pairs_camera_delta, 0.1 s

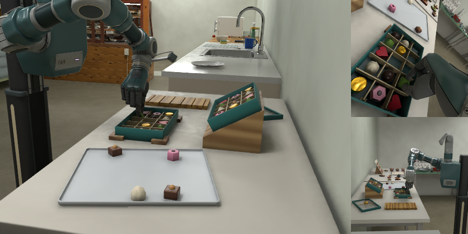R -117 -18 1133, -3 96 29, -22 28 -94, 4, tips 15 32 125, 16 59 126, 7 44 68, -10 41 61, -22 40 55. Base. Camera 352, 3 -96 -29

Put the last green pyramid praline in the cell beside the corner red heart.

position x=+0 y=+2 z=+1 rotation rx=+0.0 ry=+0.0 rz=-0.1 grip=+2 thumb thumb_x=+0 thumb_y=-1 thumb_z=+0 index index_x=+0 index_y=+1 index_z=+0 middle middle_x=+0 middle_y=+0 middle_z=+1 ring ring_x=+0 ring_y=+0 ring_z=+0 little little_x=+0 little_y=+0 little_z=+0 | base forward=+0 left=+0 turn_left=+0.0
